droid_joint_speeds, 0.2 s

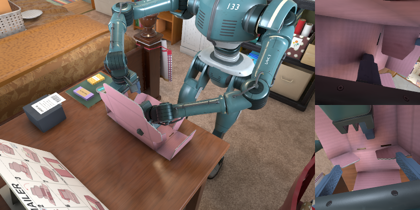R joints 86 21 -95 68 96 -90 -45, 522 -119 91, -18 -2 -98, 98 4 -18, 110. L joints 66 16 -89 64 117 -43 25, 523 -74 16, 0 -76 -65, 0 -65 76, 0. Torso joints 381. Base. Camera 969 448 724, -54 -49 -68, -67 74 0

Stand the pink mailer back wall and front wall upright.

[0.11, 0.16, -0.13, 0.38, 0.03, 0.17, 0.19, 0.00, 0.03, 0.02, -0.01, 0.05, 0.00, 0.00, 0.05, 1.00, -0.018, 0.000, 0.000, 0.00]
